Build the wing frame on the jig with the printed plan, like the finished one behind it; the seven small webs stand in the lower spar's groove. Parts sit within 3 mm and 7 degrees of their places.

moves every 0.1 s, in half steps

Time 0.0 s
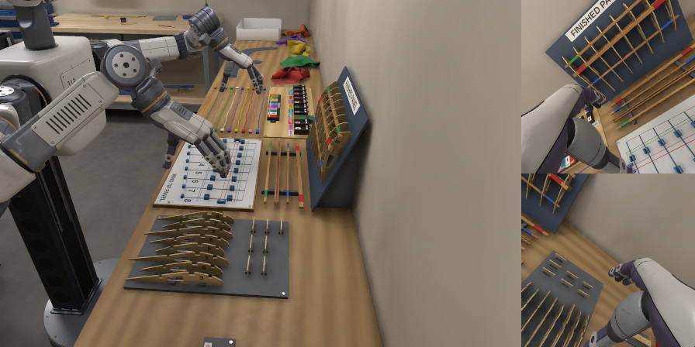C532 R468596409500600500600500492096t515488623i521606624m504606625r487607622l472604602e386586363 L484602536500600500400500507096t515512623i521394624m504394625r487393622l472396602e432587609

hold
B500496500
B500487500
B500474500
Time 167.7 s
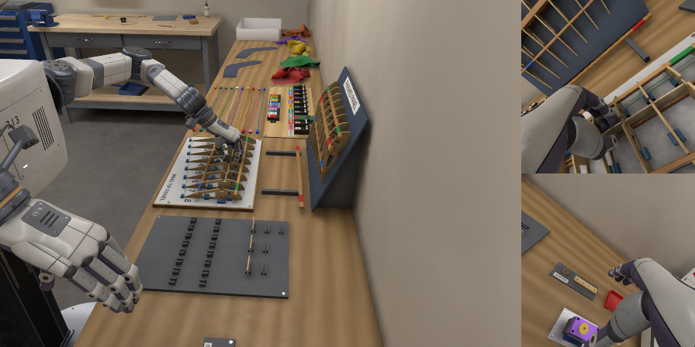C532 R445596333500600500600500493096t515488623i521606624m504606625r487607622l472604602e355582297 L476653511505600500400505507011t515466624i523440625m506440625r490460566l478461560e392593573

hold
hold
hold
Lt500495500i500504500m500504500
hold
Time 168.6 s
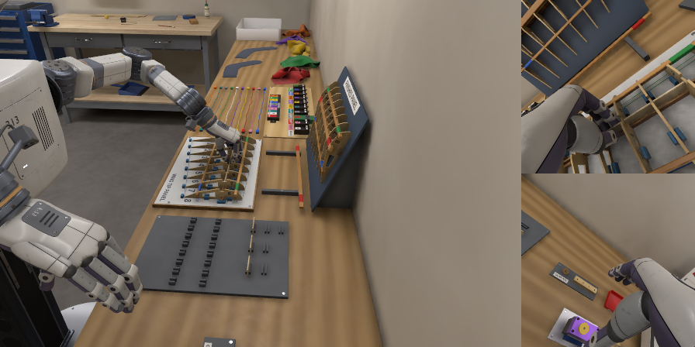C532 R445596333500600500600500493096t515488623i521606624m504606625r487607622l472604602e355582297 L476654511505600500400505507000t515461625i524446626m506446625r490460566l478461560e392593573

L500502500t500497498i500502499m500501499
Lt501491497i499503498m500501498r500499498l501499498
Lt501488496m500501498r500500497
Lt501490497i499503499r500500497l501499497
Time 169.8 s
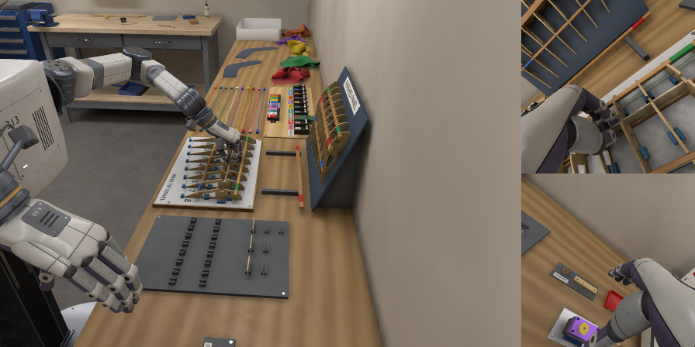C532 R445596333500600500600500493096t515488623i521606624m504606625r487607622l472604602e355582297 L476654511505600500400505507000t515460624i524446625m506446625r490459558l478459553e392593573

Lr500499498l500499498
hold
hold
Lr500499499
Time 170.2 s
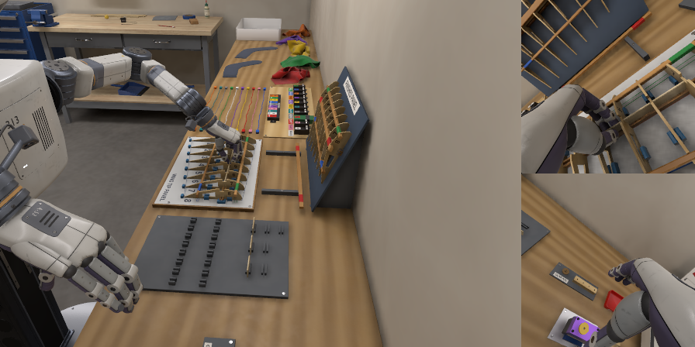C532 R445596333500600500600500493096t515488623i521606624m504606625r487607622l472604602e355582297 L476654511505600500400505507000t515460624i524446625m506446625r490458556l478458551e392593573

hold
hold
hold
hold
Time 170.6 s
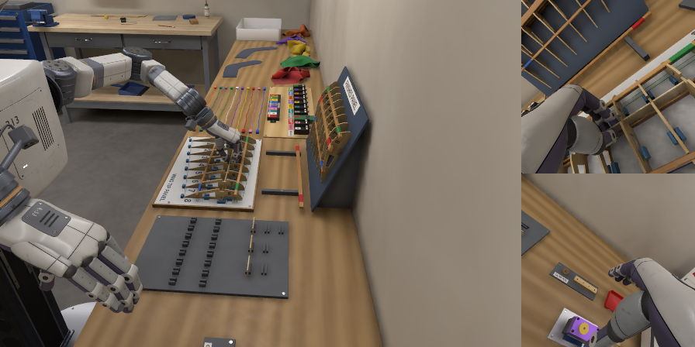C532 R445596333500600500600500493096t515488623i521606624m504606625r487607622l472604602e355582297 L476654511505600500400505507000t515460624i524446625m506446625r490457556l478458551e392593573

hold
Lt501493498i499504499
Lt500497499i500502499m500501499
Lt500501500i500499500m500499500
Lt500503500i500497500m500497500
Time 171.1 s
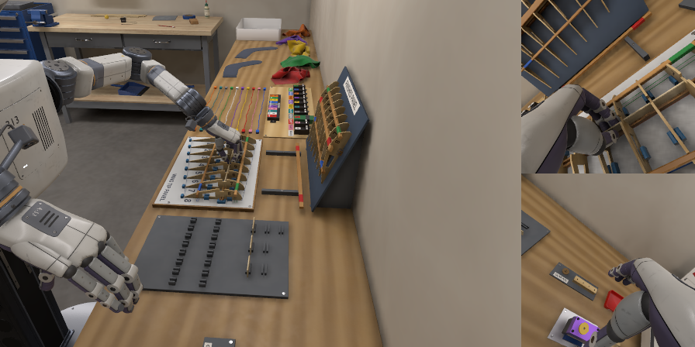C532 R445596333500600500600500493096t515488623i521606624m504606625r487607622l472604602e355582297 L476654511505600500400505507001t515461624i524445626m506445625r490457556l478458551e392593573

Lt500504500i500496500m500496500
hold
Li500497500r500500503l501502502
Lt500501500r500501504l500501503
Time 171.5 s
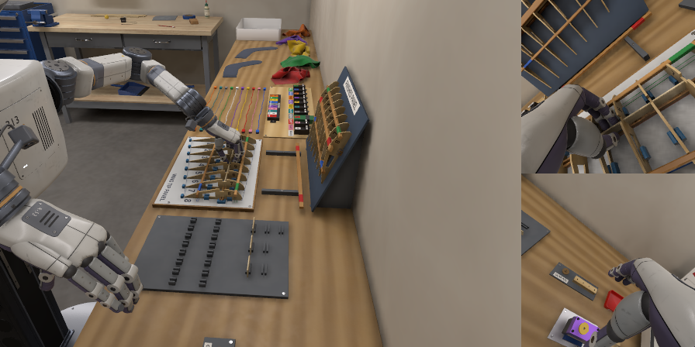C532 R445596333500600500600500493096t515488623i521606624m504606625r487607622l472604602e355582297 L476654511505600500400505507009t515465624i524441625m506441625r490458557l478459552e392594573

Lt500501500r500502507l501502506
L500492500l500501504
L500480500r500500504
L501460498r500500502l500500502
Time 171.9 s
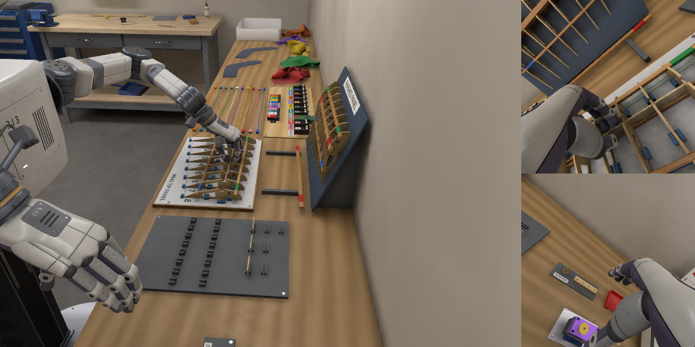C532 R445596333500600500600500493096t515488623i521606624m504606625r487607622l472604602e355582297 L476651511505600500400505507010t515465624i524441625m506441625r490459564l478460557e392593573

L502442496m500499501r500500502
L505442480
L506456459r500500501l501500501
L510476430
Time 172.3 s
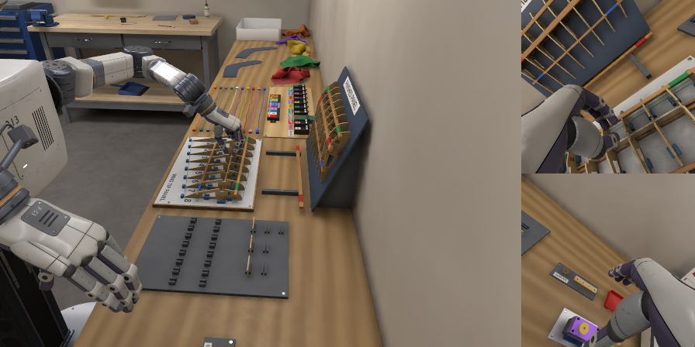C532 R445596333500600499600500493096t515488623i521606624m504606625r487607622l472604602e355582297 L477641505505600500400505507010t515465624i524441625m506440626r490459565l479461559e395592572

L515492410e576510460
L520498395
L519500390
L517502387
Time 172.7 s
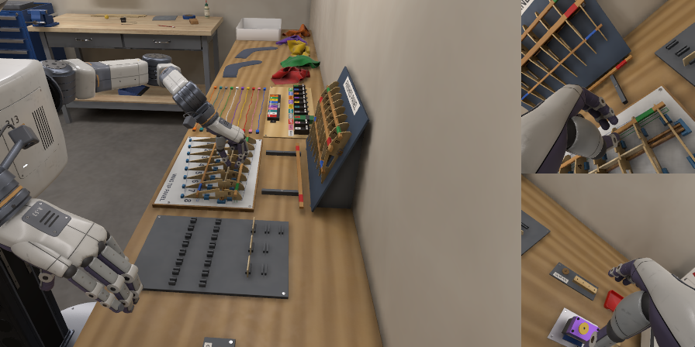C532 R445596333500600499600500493096t515488623i521606624m504606625r487607622l472604602e355582297 L481640482505600500400505507010t515465624i524441625m506440626r490459566l479461559e413595561

L517502391e582514421
L517500391e577510414
L518500389e571510407
L518500389e565510402
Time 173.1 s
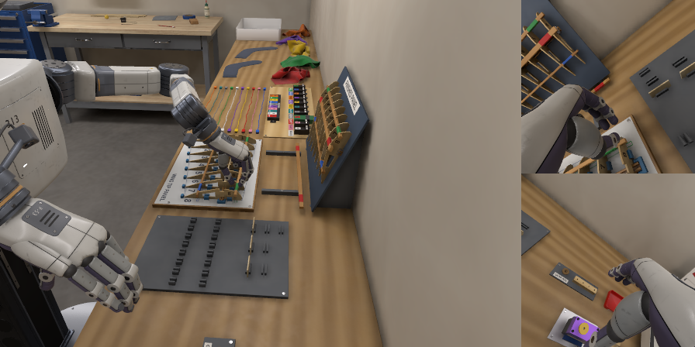C532 R445596333500600499600500493096t515488623i521606624m504606625r487607622l472604602e355582297 L484640459505600500400505507010t515465624i524441625m506440626r490459566l479461559e430598543

L517500391e556508400
L516500388e549506397
L518500389e541504396
L518500389e535498395
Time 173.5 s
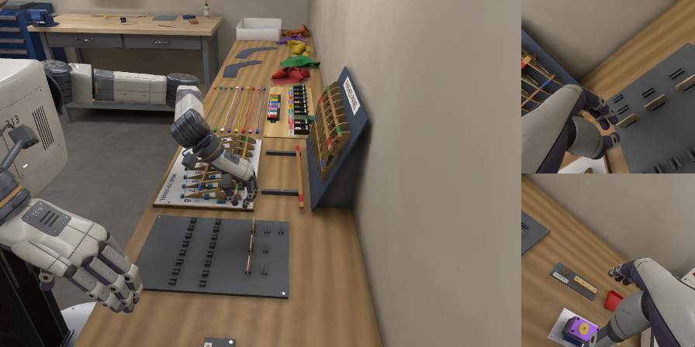C532 R445596333500600499600500493096t515488623i521606624m504606625r487607622l472604602e355582297 L488640438505600500400505507010t515465624i524441625m506440626r490459566l479461559e441599521

L517500391e527498393
L517500391e519498392
L517500391e511496395
L514506401499500497500e504500401
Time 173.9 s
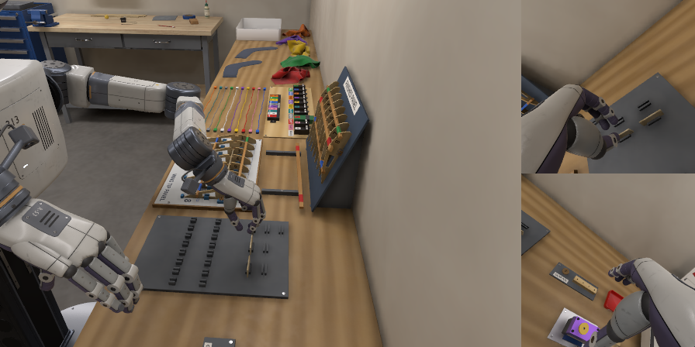C532 R445596333500600499600500493096t515488623i521606624m504606625r487607622l472604602e355582297 L492641412505600500400505507010t515465624i524441625m506440626r490459566l479461559e445598498

L512512415e498502413
L509528442
L505544469
L501544487
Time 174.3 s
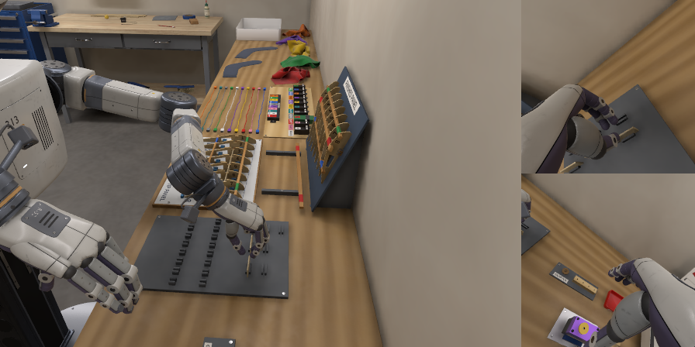C532 R445596333500600500600500493096t515488623i521606624m504606625r487607622l472604602e355582297 L494648401505600500400505507010t515465624i524441625m506440626r490459566l479461559e444601484

L501534498
L500518500
hold
hold
L500504500
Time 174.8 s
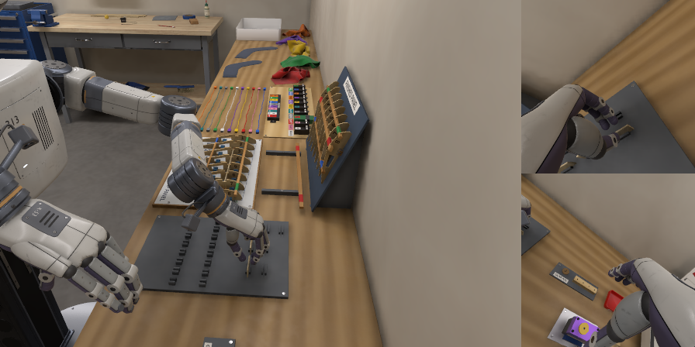C532 R445596333500600500600500493096t515488623i521606624m504606625r487607622l472604602e355582297 L494651401506600500400506507010t515465624i524441625m506440626r490459566l479461559e444603484

L501508498
L499516497
L498520499
L500518500500498500500
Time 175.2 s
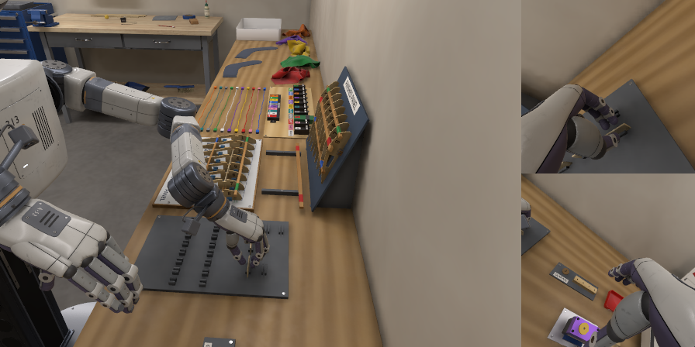C532 R445596333500600500600500493096t515488623i521606624m504606625r487607622l472604602e355582297 L494653400506600500400506507010t515465624i524441625m506440626r490459566l479461559e443605483

L500514500
hold
hold
hold
Lt500495500i500505500m500506500
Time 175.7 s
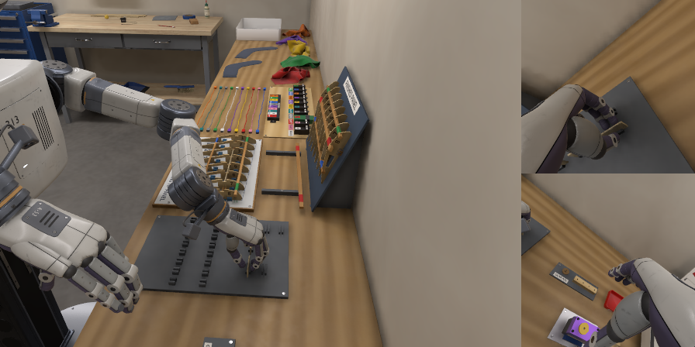C532 R445596333500600500600500493096t515488623i521606624m504606625r487607622l472604602e355582297 L494655400506600500400506506010t515465624i524441625m506440626r490459566l479461559e443606483

hold
Lt500495500i500506500m500506500
Lt500496500i500506500m500505500
Lt500497499i499502499m500502499
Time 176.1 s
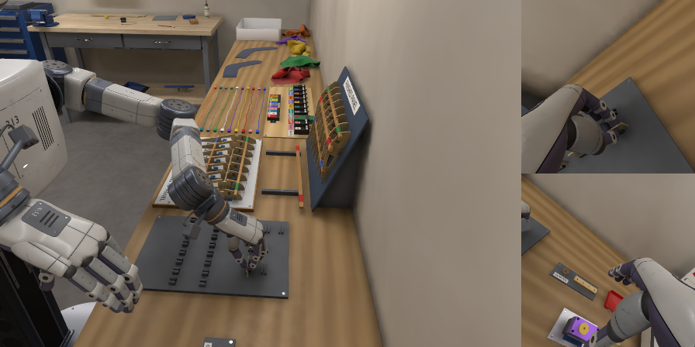C532 R445596333500600500600500493096t515488623i521606624m504606625r487607622l472604602e355582297 L494655400506600500400506506001t515462625i524446626m506446626r490459566l479461559e443606483

Lt501492497i499503498m500504497r500500499l500500499
Lt502486495i498505497m500506496r500500497l500500497
L500498500t502486494i499506497
L500492500t501486495i498507497m499508496r500500497l501500498
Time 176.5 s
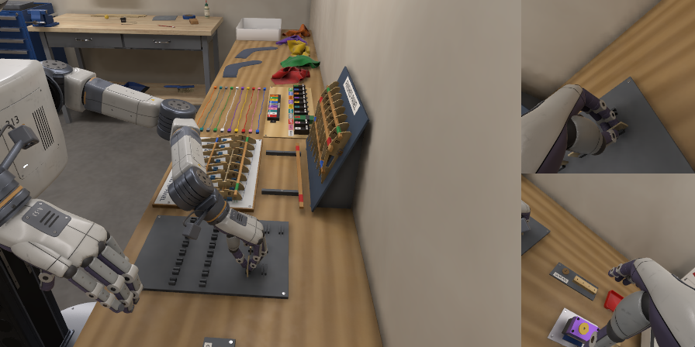C532 R445596333500600500600500493096t515488623i521606624m504606625r487607622l472604602e355582297 L494655400506600500400506506000t515460624i524446625m507446625r490459563l479460557e443606483

L500486500t501487495r500500497l501499498
L500472500l500499498e505480502
L500452500r500500497l500500498e507470503
L498444508l500500498e508468512
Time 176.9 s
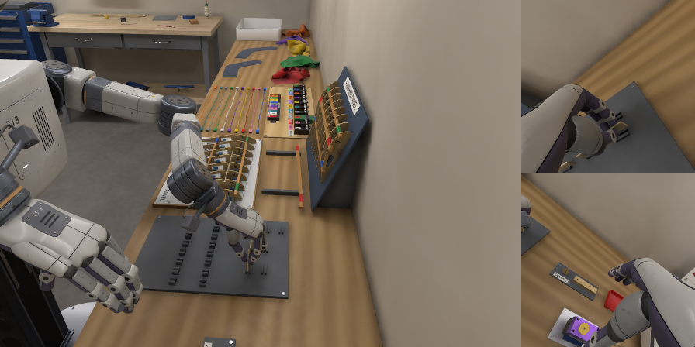C532 R445596333500600500600500493096t515488623i521606624m504606625r487607622l472604602e355583297 L494649400506600500400506506000t515460624i523446625m506447625r491459560l479460554e444602483

L497450521500502500500r499499497l500500498
L496466542
L493484567499504502500
L491496586499506502500r500499498l500499499
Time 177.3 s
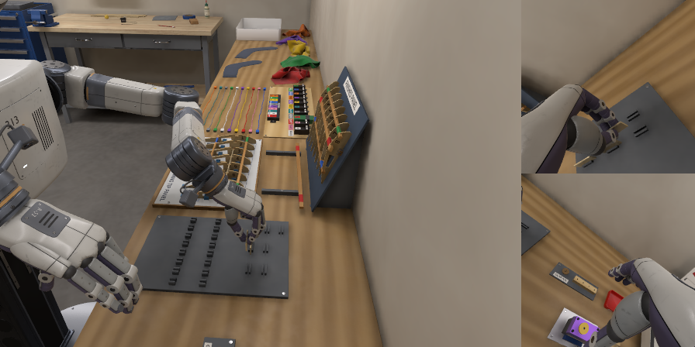C532 R445596333500600500600500493096t515488623i521606624m504606625r487607622l472604602e355582297 L493641409506600499400506508000t515460624i523446625m506447625r490459557l479460552e445599493

L489500601500508500500
L487500606500508500500e486498612
L486500608502508501500e479496609
L489500607502510501500e470496609
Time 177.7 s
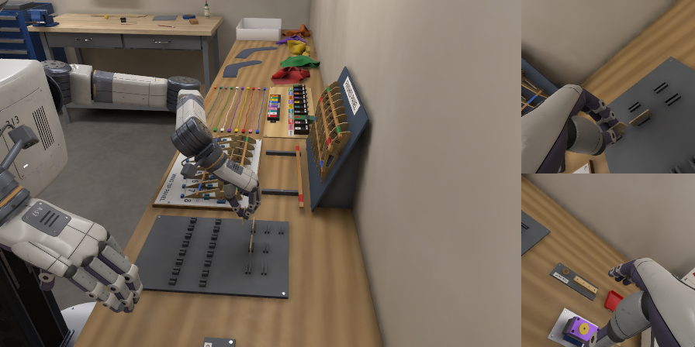C532 R445596333500600500600500493096t515488623i521606624m504606625r487607622l472604602e355582297 L490641431506600499401506513000t515460624i523446625m506447625r490458556l478459551e442599516

L489502607499510502500e462496608
L488500609499508502500e454496606
L487500611502508501500e446492603
L488500609502510501500e440490598
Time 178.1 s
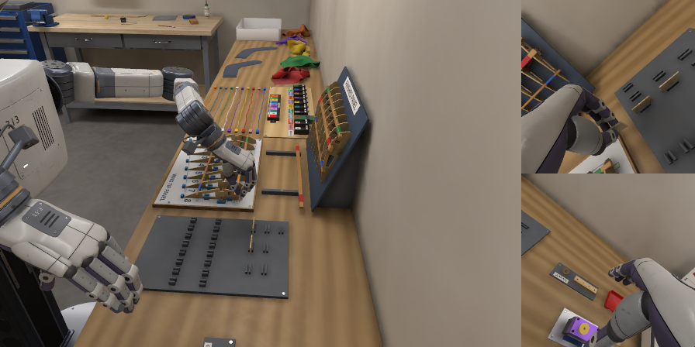C532 R445596333500600500600500493096t515488623i521606624m504606625r487607622l472604602e355582297 L487641454506600499402506520000t515460624i523446625m506447625r490458556l478459551e432598539

L489500607500510500500e433488593
L488500609499510502500e427486588
L488498609499508502500e424482580
L486500608500508500500
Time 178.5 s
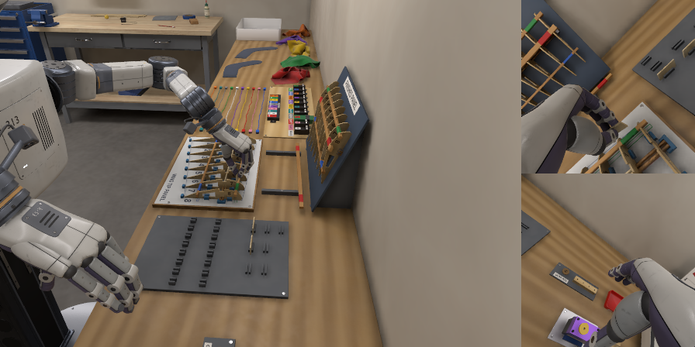C532 R445596333500600500600500493096t515488623i521606624m504606625r487607622l472604602e355583297 L484641477505600498404506527000t515460624i523446625m506447625r490458556l478459551e417595558

L487500606500510500500
L487500606500510500500
L490500610502508501500
L489500607501508503500
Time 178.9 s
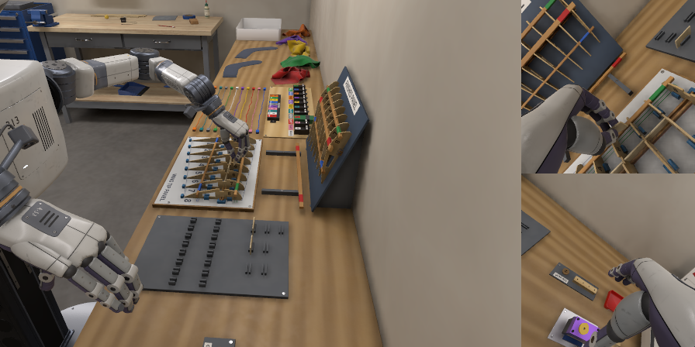C532 R445596333500600500600500493096t515488623i521606624m504606625r487607622l472604602e355583297 L482641500505600498406506533000t515460624i523446625m506447625r490458556l478459551e399592570

L488500609499510502500
L489500607500508500500
L488500604500508500500
L488502594500506500500
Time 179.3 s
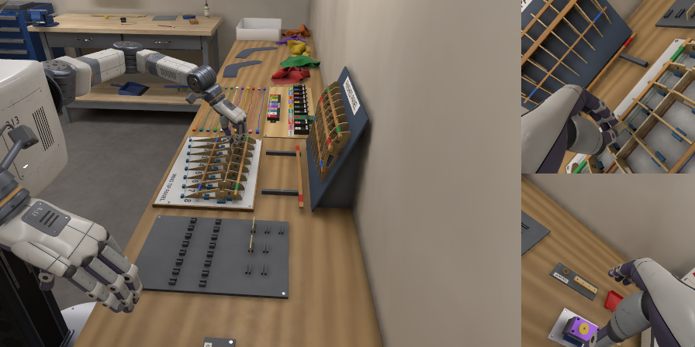C532 R445596333500600500600500493096t515488623i521606624m504606625r487607622l472604602e355583297 L479641520505600498408505538000t515460624i523446625m506447625r490458556l478459551e384588576

L492504580
L496510553
L497516530
L498516510
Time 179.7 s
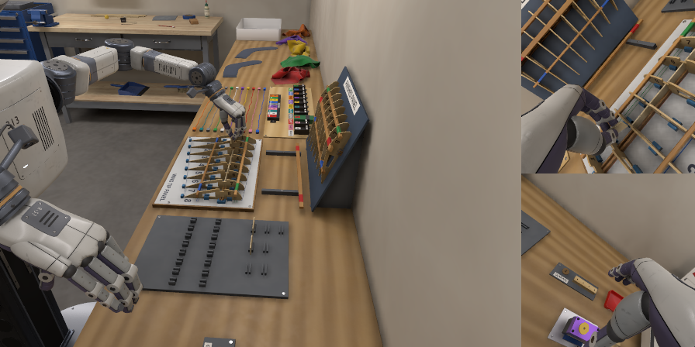C532 R445596333500600500600500493096t515488623i521606624m504606625r487607622l472604602e355583297 L477643535505600497409506540000t515460624i523446625m506447625r490458556l478459551e378587578

L499508502
hold
hold
L501502498503504499500
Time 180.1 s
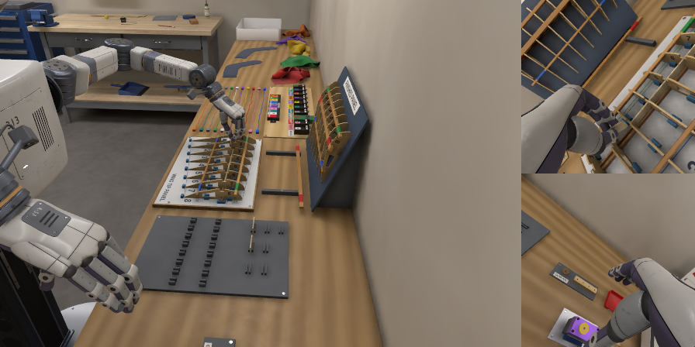C532 R445596333500600500600500493096t515488623i521606624m504606625r487607622l472604602e355583297 L477644536505600498409505540000t515460624i523446625m506447625r490458556l478459551e378587578

L502504496505508498500
L503508497505508498500
L501510498
L500510500
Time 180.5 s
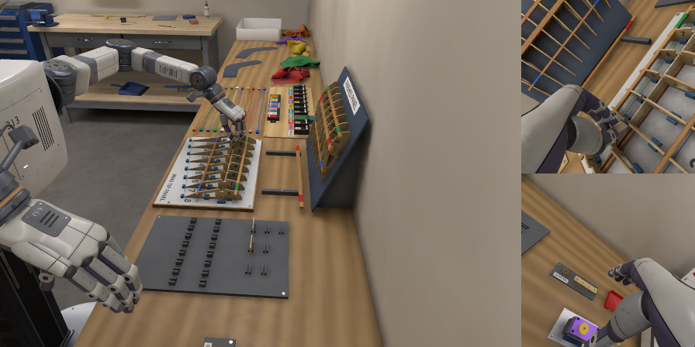C532 R445596333500600500600500493096t515488623i521606624m504606625r487607622l472604602e355583297 L478646535506600500411505544000t515460624i523446625m506447625r490458556l478459551e379587578

L499510502
L499510502
L500510500
L500510500500496500500
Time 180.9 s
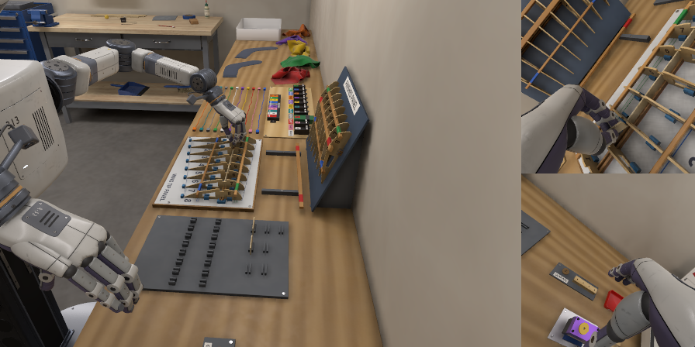C532 R445596333500600500600500493096t515488623i521606624m504606625r487607622l472604602e355583297 L478648536506600500410505544000t515460624i523446625m506447625r490458556l478459551e379588578

L500510500500488500500
L498510499500478500500
L498512499500472500500
L500512500500468500500
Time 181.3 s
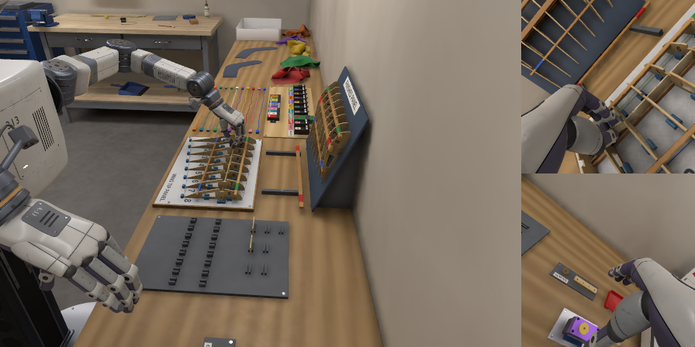C532 R445596333500600500600500493096t515488623i521606624m504606625r487607622l472604602e355583297 L477650535506600501404505529000t515460624i523446625m506447625r490458556l478459551e379588578

L501512498500466500500
L501510498500470500500
L501510498499480502500
L501510498t501487495i499506498r500499500
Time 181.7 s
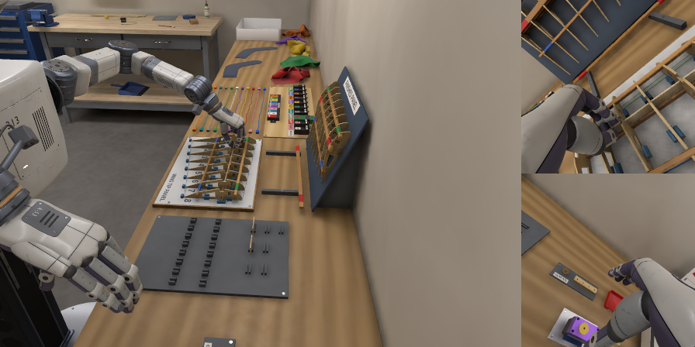C532 R445596333500600500600500493096t515488623i521606624m504606625r487607622l472604602e355583297 L477653535505600502401504511000t515460624i523446625m506447625r490458556l478459551e380589577

L500510500500498500500
L499508502
L500504500
L500504500
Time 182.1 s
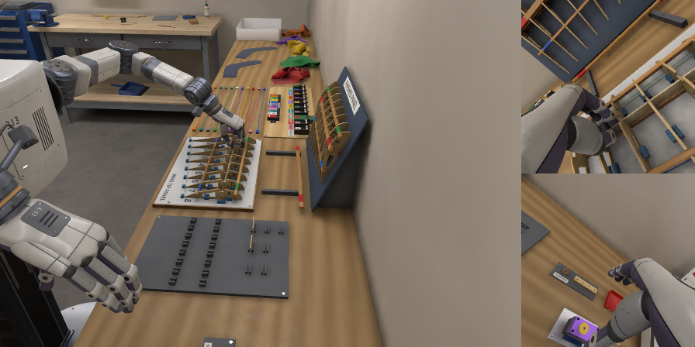C532 R445596333500600500600500493096t515488623i521606624m504606625r487607622l472604602e355583297 L477654535505600502401505511000t515460624i523446625m506447625r490457556l478459551e380589577

hold
hold
hold
hold
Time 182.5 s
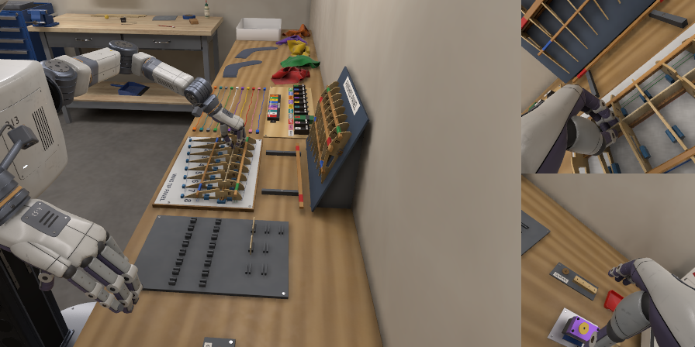C532 R445596333500600500600500493096t515488623i521606624m504606625r487607622l472604602e355583297 L477654535505600502401505511000t515459624i523446625m506447625r490457556l478459551e380589577

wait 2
Lt500491497i499505498m499505497
Lt500497499i500501499m500502499
Lt500501500i500499500m500499500
Lt500503500i500496500m500497500
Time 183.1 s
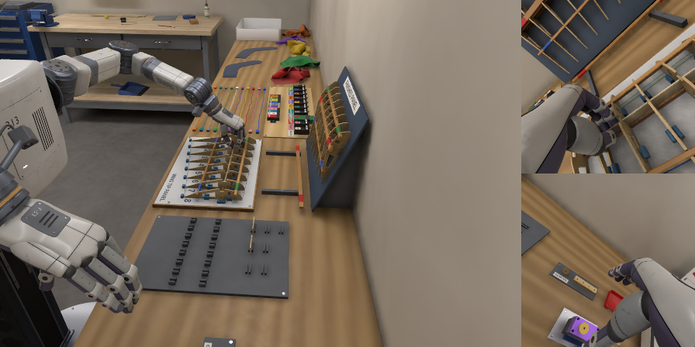C532 R445596333500600500600500493096t515488623i521606624m504606625r487607622l472604602e355583297 L477654535505600502401505511000t515461624i524445625m506446625r490457556l478459551e380589577

Lt500504500i500496500m500496500
hold
Li500498500m500497500r500502502l500501502
Lr500501504l500501503
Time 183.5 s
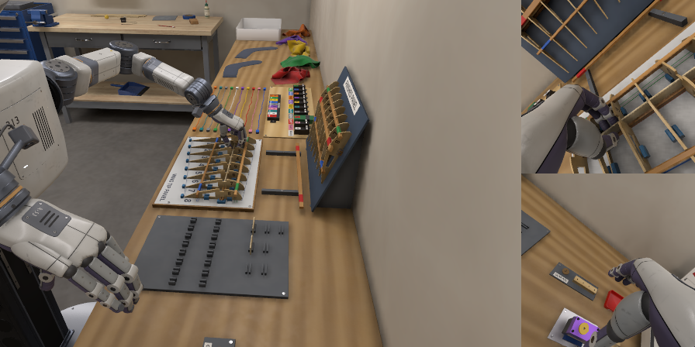C532 R445596333500600500600500493096t515488623i521606624m504606625r487607622l472604602e355583297 L477654535505600502401505511008t515464624i524441625m506442625r490458557l478459552e380589577

L500496500r500501503
L500488500t500501500r500501506l501501505
L500476500
L500458500r500501505l501501504
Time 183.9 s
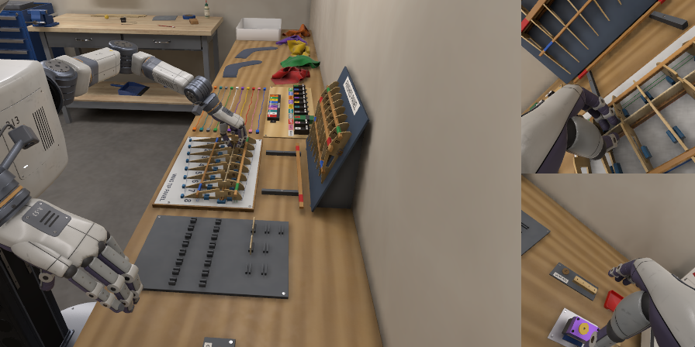C532 R445596333500600500600500493096t515488623i521606624m504606625r487607622l472604602e355583297 L477652535505600502401505511009t515465624i524441625m506441625r490460563l479461557e380589577

L501444494r500500502l500500502
L504444477r500500502
L507458457l500500501e526494496
L512478431
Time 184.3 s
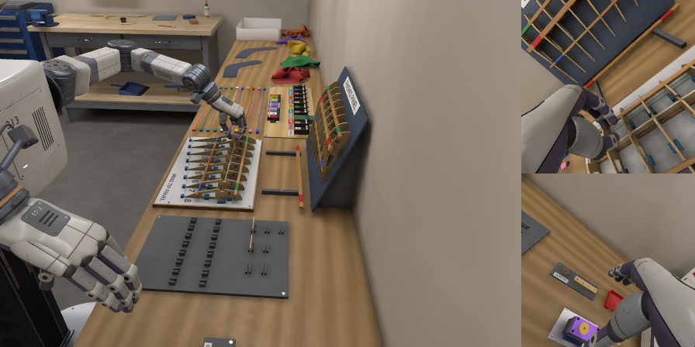C532 R445596333500600500600500493096t515488623i521606624m504606625r487607622l472604602e355583297 L478641531505600502401505511010t515465624i524441625m506441625r490460566l479461559e382588577

L515492410500498500500
L515502399
L515502395
L516500393498500499500
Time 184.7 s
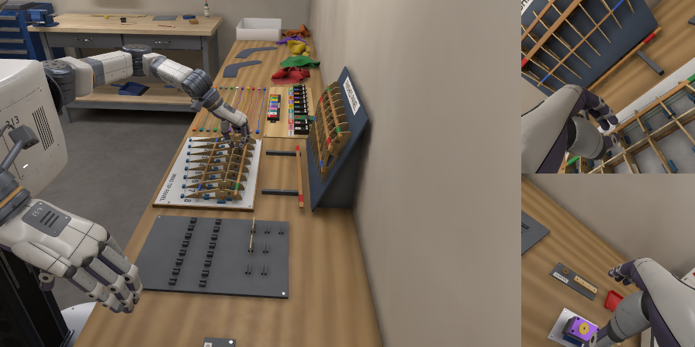C532 R445596333500600499600500493096t515488623i521606624m504606625r487607622l472604602e355582297 L481640510505600502401505510010t515465624i524441625m506441625r490460566l479461560e396591572

L514500392
L514500392498498499500e585510444
L517500391
L517500391
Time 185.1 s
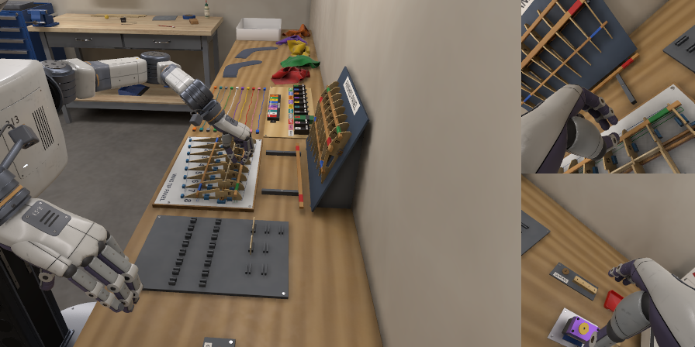C532 R445596333500600499600500493096t515488623i521606624m504606625r487607622l472604602e355582297 L484640490505600501401505509010t515465624i524441625m506441625r490460566l479461560e414594560

L514502392
L514502392
L515500395500498500500e567506416
L516500393
